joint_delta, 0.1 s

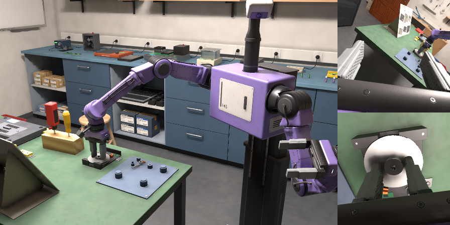R joints 113 2 -5 56 23 -67 162, 646 -290 28, 1 0 -100, 50 -87 1, 38. L joints 4 19 -113 120 57 126 -65, 368 456 257, 78 -62 -7, -56 -75 36, 94. Torso joints 746. Base. Camera 1106 973 698, -52 -79 -34, -84 55 0

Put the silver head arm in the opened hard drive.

R511500501506500494496507 B500500500
